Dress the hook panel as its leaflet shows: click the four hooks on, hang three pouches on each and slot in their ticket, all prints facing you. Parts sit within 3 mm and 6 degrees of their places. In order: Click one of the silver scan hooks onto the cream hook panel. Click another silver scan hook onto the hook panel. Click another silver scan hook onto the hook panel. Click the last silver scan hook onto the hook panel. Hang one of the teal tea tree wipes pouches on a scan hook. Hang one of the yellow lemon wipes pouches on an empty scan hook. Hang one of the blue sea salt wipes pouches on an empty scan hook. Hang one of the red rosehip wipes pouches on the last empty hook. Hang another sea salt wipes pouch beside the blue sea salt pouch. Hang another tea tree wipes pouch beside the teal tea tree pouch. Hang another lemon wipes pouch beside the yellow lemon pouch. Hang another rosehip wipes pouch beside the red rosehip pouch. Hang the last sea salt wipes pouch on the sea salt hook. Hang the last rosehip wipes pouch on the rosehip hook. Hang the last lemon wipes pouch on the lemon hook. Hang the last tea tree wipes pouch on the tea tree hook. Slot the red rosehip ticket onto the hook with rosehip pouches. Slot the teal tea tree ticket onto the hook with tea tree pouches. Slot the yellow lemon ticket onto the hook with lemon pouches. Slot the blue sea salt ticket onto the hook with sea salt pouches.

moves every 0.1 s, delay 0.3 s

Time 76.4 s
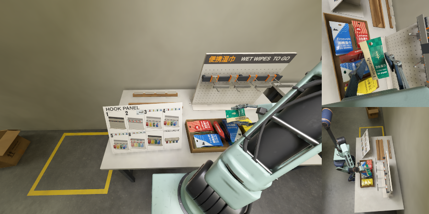C549 R603626345469577556489439579066e567511285

R526496510509523525500
R528499513508523526500
R530500515508523526500
R533503518508523527500
R534505521508521527500
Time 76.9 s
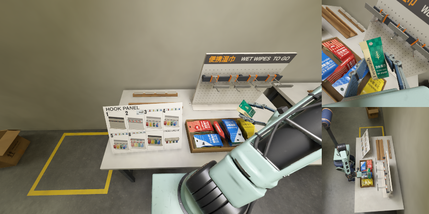C549 R617622349472551581554439558066e582519285

R536507524508519528500
R535508525506517526500
R527508520504513519500
R516506515502508511500
R508503508501504505500
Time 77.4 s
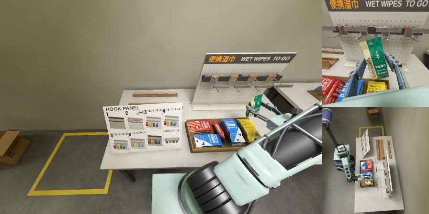C549 R635623359489527596595473519066e596532287

R502501503500501502500
hold
hold
hold
R496497508
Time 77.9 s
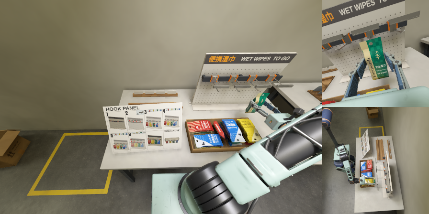C549 R646626367499520598600499501066e600538289

R493494515501501500500
R495497516
R499501512
R499504510
R499505510
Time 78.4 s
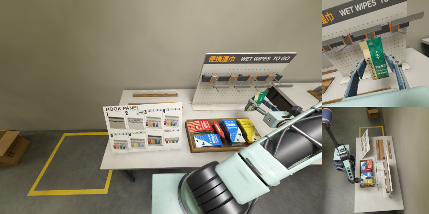C549 R644625370499520598600499501066e599537290

R500504514
R500502519
R499500524501500500500
R499500528503500500500
R499501529505500500500
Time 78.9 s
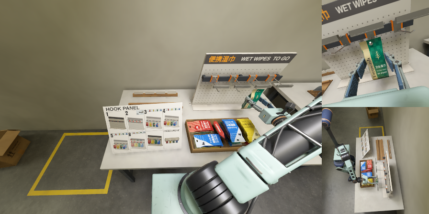C549 R644627376500519598600499500066e599539293

R499501528506500500500
R499501523505500500500
R500501515504501500500
R500500507
hold
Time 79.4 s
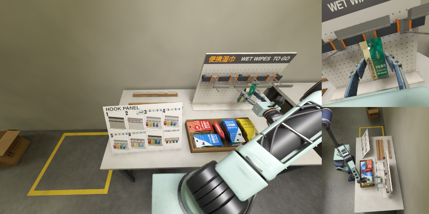C549 R644627392499513599600499501066e600546299

R500500500
hold
hold
hold
hold
hold
